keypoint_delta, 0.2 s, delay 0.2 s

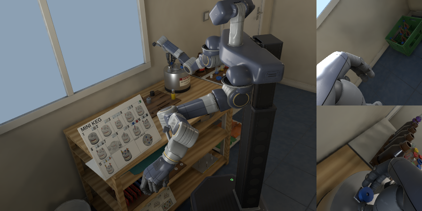R 37 775 1906, 0 100 0, 56 0 83, 25, tips 15 26 124, 24 66 126, 7 66 125, -10 42 56, -22 42 51. L -67 721 622, 0 100 0, 93 0 37, 45, tips 15 -17 124, 24 -76 126, 7 -77 125, -10 -40 66, -21 -39 60. Base. Camera 979, -4 52 85, 100 8 0

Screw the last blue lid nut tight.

R501500500538500488459500514t500497500i500505500m500505501r500499506l500498504 L501500500495499499504499502t500500500i500500500r500500499l500500500 B500500500
